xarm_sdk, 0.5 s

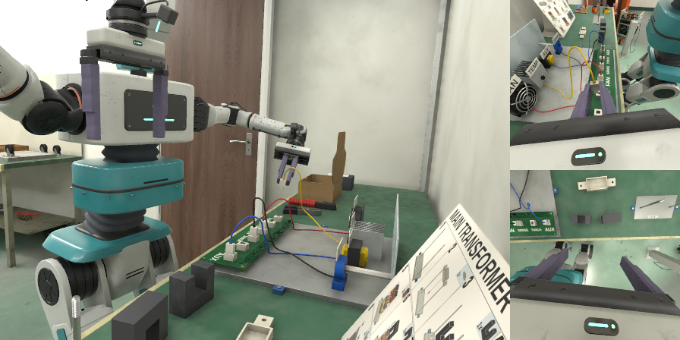R 304 -215 330, 0 0 -100, 0 -100 0, 128. L 299 416 163, 20 -79 -57, -93 -34 15, 20. Base. Camera 830 -628 364, -52 84 -15, 85 53 4
right.set_servo_cartesian([304.1, -214.8, 330.2, -179.9, -0.1, 0.0])
right.set_gripper_position(850)
left.set_servo_cartesian([299.1, 416.3, 162.6, 165.7, -53.6, -58.4])
left.set_gripper_position(131)
base.move(0.0, 0.0, 0.0)

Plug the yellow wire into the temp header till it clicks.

right.set_servo_cartesian([304.4, -214.8, 330.2, -180.0, 0.0, 0.0])
left.set_servo_cartesian([278.8, 438.1, 89.6, 179.0, -63.5, -78.8])
left.set_gripper_position(0)
base.move(-0.2, 0.0, 0.0)
